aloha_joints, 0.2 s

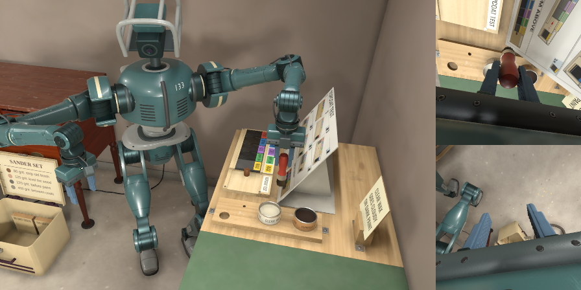R joints 88 73 -74 120 -83 103 9, 369 -322 113, -1 -1 -100, 62 -79 0, 60. L joints 121 45 -113 84 -70 92 1, 516 280 179, 3 2 -100, 55 83 3, 29. Torso joints 277. Base. Camera 1275 -233 845, -77 30 -56, 36 93 1
[2.114, 0.779, -1.966, 1.460, -1.228, 1.603, 0.024, 0.26, 1.530, 1.281, -1.283, 2.092, -1.456, 1.802, 0.160, 0.55, 0.277, 0.000, 0.000, 0.000]

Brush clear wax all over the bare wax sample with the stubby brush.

[2.187, 0.889, -1.979, 1.719, -1.210, 1.601, 0.167, 0.00, 1.529, 1.281, -1.283, 2.093, -1.457, 1.801, 0.160, 0.55, 0.277, 0.000, 0.000, 0.000]
